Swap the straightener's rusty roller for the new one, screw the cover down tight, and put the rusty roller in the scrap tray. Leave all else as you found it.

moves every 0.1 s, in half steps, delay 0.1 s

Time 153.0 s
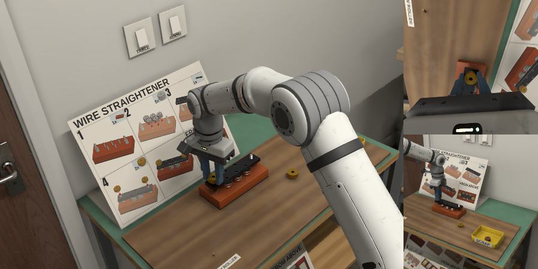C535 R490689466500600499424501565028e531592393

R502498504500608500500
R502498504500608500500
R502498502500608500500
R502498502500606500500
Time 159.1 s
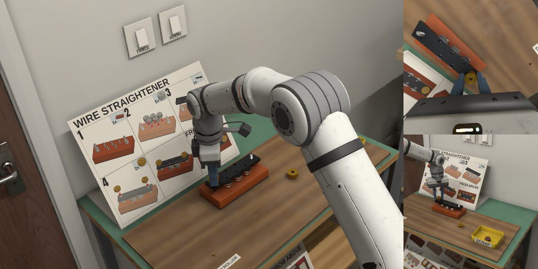C535 R490689466501600500487500401029e531592392

R498500502500604502500
R498500502500606502500
R498500502500606502500
R498500502500606502500
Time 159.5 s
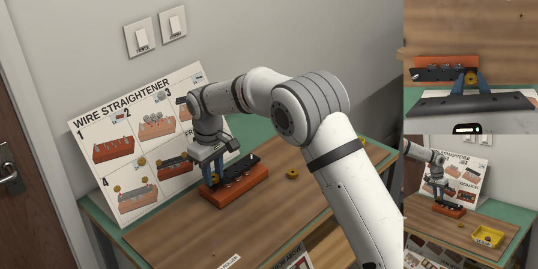C535 R490689466501600500422501438029e531592392

R498500504500606502500
R500500504500602502500
R500500504500584502500
R500500504500568502500
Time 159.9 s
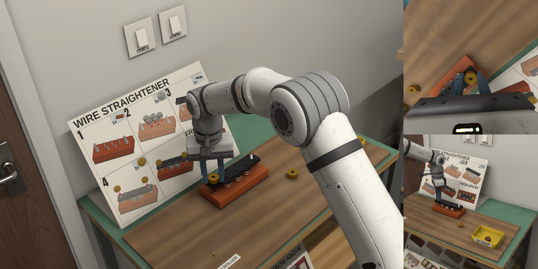C535 R490689466501600499400501507029e531593393

R500500504500558502500
R500500504500556502500
R500500504502556502500
R500500504502556502500
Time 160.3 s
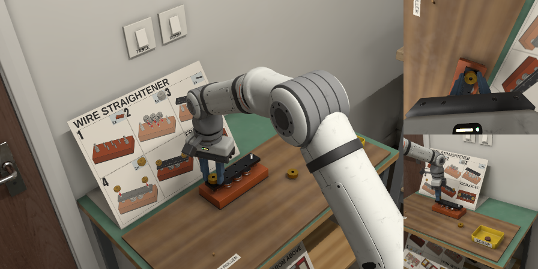C535 R490689466500600499413501548029e531593393

R500500504502556500500
R502500504502556500500
R502500504502556502500
R502500504500556502500
